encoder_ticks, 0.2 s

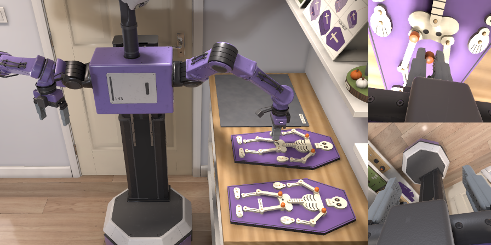R joints 154 73 58 129 76 128 -149, 344 -268 286, 0 0 -100, -38 -93 0, 94. L joints 133 16 -71 116 71 -57 -7, 195 604 77, -1 0 -100, 100 0 -1, 14. Torso joints 741. Base. Camera 1558 216 1146, -81 0 -59, 0 100 -1
3799,2874,2703,3511,2911,3505,349,94,3562,2229,1236,3372,2860,1402,1971,14,741,0,0,2048

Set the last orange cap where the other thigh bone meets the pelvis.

3799,2877,2702,3514,2909,3505,349,94,3542,2241,1267,3317,2860,1394,2020,0,742,0,0,2048
